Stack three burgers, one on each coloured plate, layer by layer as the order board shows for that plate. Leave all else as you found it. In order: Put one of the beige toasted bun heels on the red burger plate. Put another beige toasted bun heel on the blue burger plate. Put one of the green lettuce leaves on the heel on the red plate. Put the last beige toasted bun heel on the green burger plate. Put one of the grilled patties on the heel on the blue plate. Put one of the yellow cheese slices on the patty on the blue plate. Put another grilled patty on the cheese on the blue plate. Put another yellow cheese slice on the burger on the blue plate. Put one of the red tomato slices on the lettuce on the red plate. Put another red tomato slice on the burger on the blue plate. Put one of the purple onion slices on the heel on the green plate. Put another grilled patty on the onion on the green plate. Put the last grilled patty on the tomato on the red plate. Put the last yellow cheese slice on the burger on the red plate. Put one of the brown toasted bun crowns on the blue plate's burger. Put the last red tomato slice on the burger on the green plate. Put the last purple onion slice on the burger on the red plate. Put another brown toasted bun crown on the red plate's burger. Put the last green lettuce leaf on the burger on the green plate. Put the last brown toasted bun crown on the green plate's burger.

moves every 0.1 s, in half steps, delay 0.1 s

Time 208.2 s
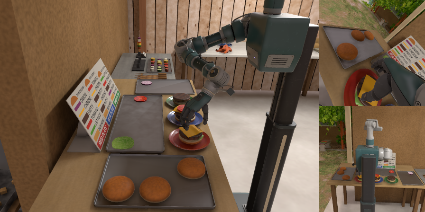C526 R544637476500600500415500447093t515493624i521601625m504601625r487601622l472600605e537578565

R485520394498468501500t500491496m500509497
R485520394498468501500l499509494e514522433
R486524395498470501500e530548436
R486524402498470501500l499503498e540560441
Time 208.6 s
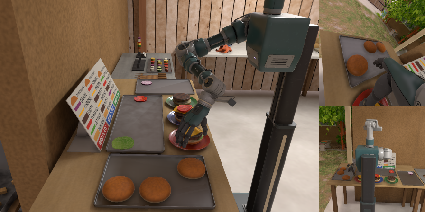C526 R541642454500600500429500429096t515482620i521612620m504613622r487613618l472610599e540583550

R488520422498474501500e537550452
R491514444499478503500e528534464
R495508472499488503500e517518482
hold
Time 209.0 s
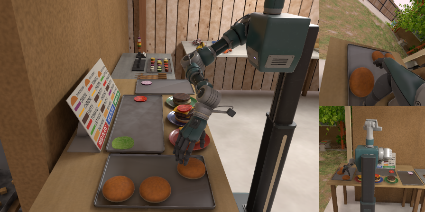C526 R538646438499600500443500418096t515481619i521613620m504613622r487613618l471611598e546590541

R503500501498500501500
hold
R502502499
R501518497e514520498
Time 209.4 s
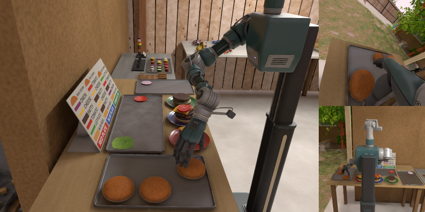C526 R538646438499600499443499418096t515481619i521613620m504613622r487613618l471611598e547590542

R501536496e528540495
R501550496e538550494
R501554496e538546494
R502546499e528530495
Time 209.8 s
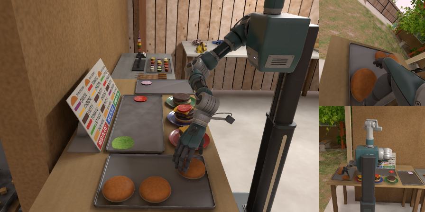C526 R538654437499600499443499418096t515481619i521613620m504613622r487613618l471611598e554599541

R502532499
R503514501
hold
R503500501
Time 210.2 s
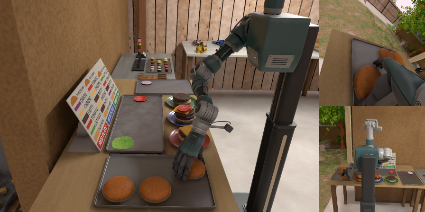C526 R538659437499600499443499418096t515481619i521613620m504613622r487613618l471611598e556601541

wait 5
R501498502
hold
hold
hold
R501502504t500506503i500494503m500494503r500495503l501491506
R502502508t500511505i500489505m500488503r500490504
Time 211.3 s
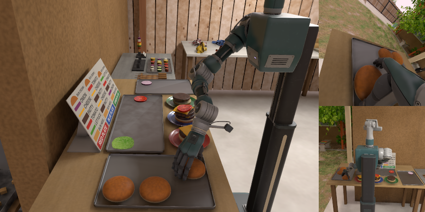C526 R538659437499600499443499418096t515481620i521612620m504613622r487613618l471611598e555601541

R502502508t500511504i500489504m500488502r500489503
Rt500503501i500499501m500500501r500495501
Rt500507502i500497501m500499501r500495500l500496502
Rr500496500
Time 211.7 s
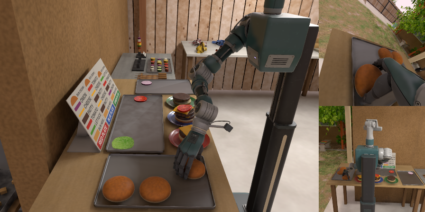C526 R538659438499600499443498418096t515490624i521605625m504604625r487602621l472601604e555601542

hold
Rt500506501i500497501m500496500r500496500l500498501
Rl500498501
Rt500505501m500496500
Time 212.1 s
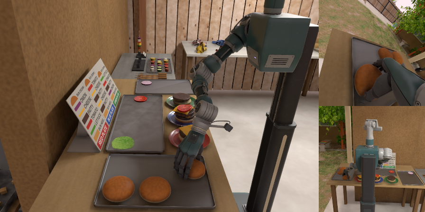C526 R538659438499600499443499418091t515494625i521600626m504601625r487597621l472597606e555601542

R502500499t500505501i500497500r500498500l500499501
Rm500497500
Rl500499501
Rr500498500l500499500
Rt500502500l500499500
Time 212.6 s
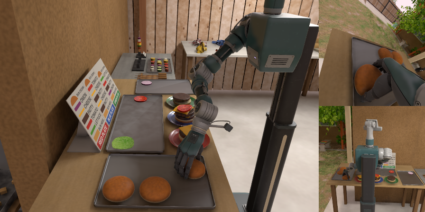C526 R538659438499600499443499418088t515495625i521598626m504599625r487596621l472595607e555601542

hold
R501496502r500498500
R501478504
R502456512
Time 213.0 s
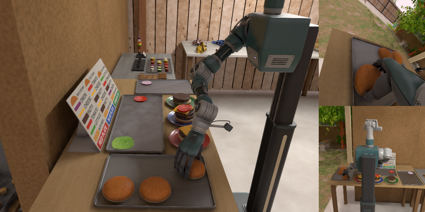C526 R538658439499600499443499418087t515495625i521598626m504598625r487595621l472594607e555601542

R503438535t500501500l500500501
R504430560500502500500
R504436585e472484582
R504448599m500499500r500498501e476482596
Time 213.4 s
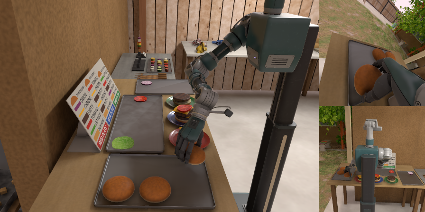C526 R538645450499600499442498418088t515495624i521598626m504598625r487594621l473593608e550598554

R505464610
R506474611502502499500
R506484611
R506490611501502497500
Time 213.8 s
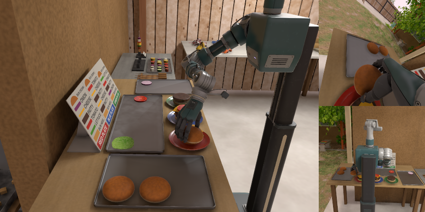C526 R539638476499600499442498419087t515495624i521598626m504597625r487593622l473592608e549596576

R507496613501502497500e521478613
R505496614502502499500e527470613
R504494612e535466611
R506494611502502499500e543464608
